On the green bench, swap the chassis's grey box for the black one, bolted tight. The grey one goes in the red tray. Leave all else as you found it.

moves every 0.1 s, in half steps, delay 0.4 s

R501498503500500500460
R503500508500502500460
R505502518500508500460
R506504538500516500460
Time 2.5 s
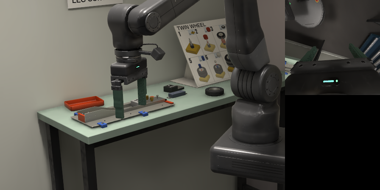C515 R488583545500600500454500411110e558479585

R507504562500524500460
R509508585499534502460
R511510604499544502480
R514512616500548500500
R515512619501550498500
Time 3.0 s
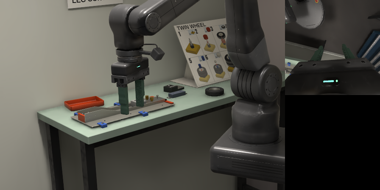C515 R488584551500600500446500416053e559479587

R515514619500550500500
R514514621502550501500
R515512623502552501500
R516512622503552499500
R514512621501550498500
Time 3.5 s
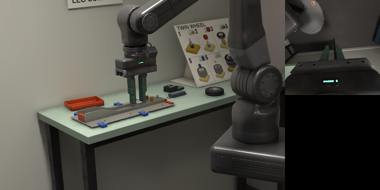C515 R492587580500600499416500445022e565476597

R512514620502550501500
R513514622502550501500
R516512622503550499500
R513512622503550499500
R513514622502550501500
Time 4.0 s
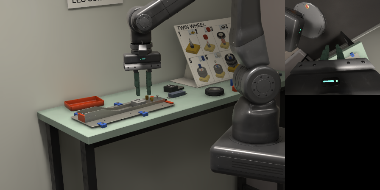C515 R496591613500600499400500490022e568475604

R513514622502552501500
R514514621503552499500
R513512614503546499500
R511510604503542499500
R508510587500536500500
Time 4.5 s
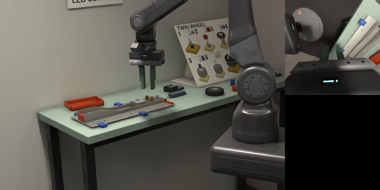C515 R499595646499600499407500537022e563476611

R507508568500530500500
R506504547503520499500
R505502531503512499500
R501500516502506501500
hold
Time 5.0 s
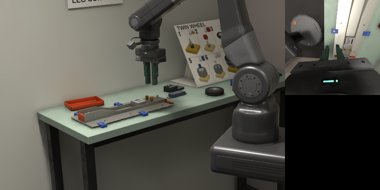C515 R502598671500600499427500569022e554480622

hold
hold
R503500499
hold
hold
hold
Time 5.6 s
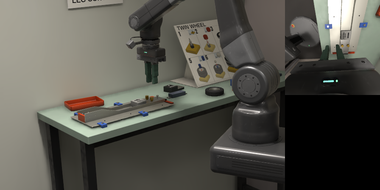C515 R503599679500600500436500576022e552481626

hold
R501498498
R502498496
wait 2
R500498500500502500500
R500502504500510500500
R502506510500522500500
R500512518500544500500
R498518526500562500500
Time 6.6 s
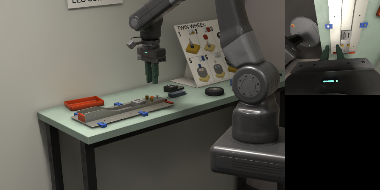C515 R503599679500600500435500576022e552481626

R499524533500574500500
R500524536500580500500
R500524536500582500500
R499524533502580501500
R499524529502568501500
